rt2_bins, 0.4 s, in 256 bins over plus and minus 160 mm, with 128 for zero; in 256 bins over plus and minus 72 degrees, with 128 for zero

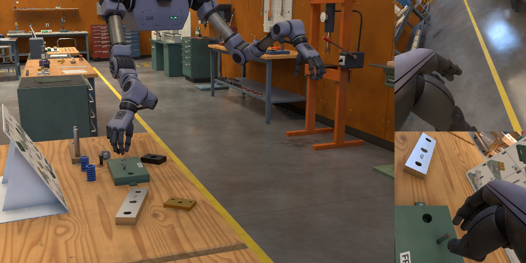R 606 -419 100, 2 -4 -100, 60 -80 5, 22, tips 15 28 125, 22 65 125, 5 65 125, -11 40 66, -27 37 60. L 593 425 293, 0 0 -100, -100 0 0, 96, tips 15 12 123, 26 -105 124, 5 -106 125, -16 -106 122, -40 -102 103. Base. Camera 2135 -991 571, -84 48 -25, 50 87 -1

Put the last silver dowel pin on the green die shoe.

0 80 120 169 129 128 122 196 128 128 128 128 128 128 128 128 128 128 128 128 128 128 128 128 128 128 128 128 128 0 128 128 128 128 128 128 128 128 128 128 128 128 128 128 128 128 128 128
